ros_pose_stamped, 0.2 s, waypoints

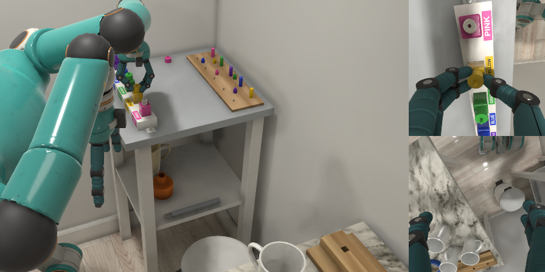R 331 -184 241, 0 0 -100, 0 100 0, 126, tips 0 -75 146, 12 74 147, -12 74 147. L 315 368 84, 0 0 -100, -96 -26 0, 13, tips 0 16 145, 12 -14 146, -12 -14 146. Base. Camera 504 -875 847, 1 80 -60, 100 0 2
right_pose: {position: {x: 0.3308, y: -0.1843, z: 0.2410}, orientation: {x: 0.000, y: 1.000, z: 0.000, w: 0.000}}
right_gripper: {position: 0.1261}
right_thumb: {thumb_x: 0.0000, thumb_y: -0.0749, thumb_z: 0.1456}
right_index: {index_x: 0.0115, index_y: 0.0736, index_z: 0.1467}
right_middle: {middle_x: -0.0115, middle_y: 0.0736, middle_z: 0.1467}
left_pose: {position: {x: 0.3152, y: 0.3677, z: 0.0839}, orientation: {x: 0.794, y: -0.607, z: 0.001, w: 0.002}}
left_gripper: {position: 0.0128}
left_thumb: {thumb_x: 0.0000, thumb_y: 0.0158, thumb_z: 0.1450}
left_index: {index_x: 0.0115, index_y: -0.0143, index_z: 0.1462}
left_middle: {middle_x: -0.0115, middle_y: -0.0138, middle_z: 0.1464}
base: {forward: 0.0000, left: 0.0000, turn_left: 0.000}

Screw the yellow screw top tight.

right_pose: {position: {x: 0.3310, y: -0.1843, z: 0.2408}, orientation: {x: 0.000, y: 1.000, z: 0.000, w: 0.000}}
left_pose: {position: {x: 0.3147, y: 0.3688, z: 0.0838}, orientation: {x: 0.658, y: -0.753, z: 0.003, w: 0.000}}
left_gripper: {position: 0.0006}
left_thumb: {thumb_x: 0.0000, thumb_y: 0.0049, thumb_z: 0.1410}
left_index: {index_x: 0.0115, index_y: -0.0064, index_z: 0.1432}
left_middle: {middle_x: -0.0115, middle_y: -0.0049, middle_z: 0.1434}
base: {forward: -0.0001, left: 0.0000, turn_left: 0.000}
